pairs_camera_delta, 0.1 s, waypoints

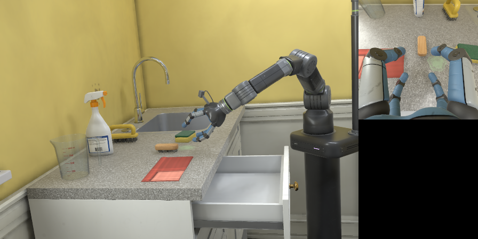R 52 40 1676, -76 55 33, 60 41 69, 78, tips 0 -47 147, 47 0 146, 1 48 147, -47 0 146. Camera 1393, -9 -97 -20

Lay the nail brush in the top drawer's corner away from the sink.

position x=-62 y=+0 z=+28 rotation rx=+0.4 ry=-0.5 rz=+2.0 grip=+1 thumb thumb_x=+0 thumb_y=+0 thumb_z=+0 index index_x=+0 index_y=+0 index_z=+0 middle middle_x=+0 middle_y=+0 middle_z=+0 ring ring_x=-1 ring_y=+0 ring_z=+0
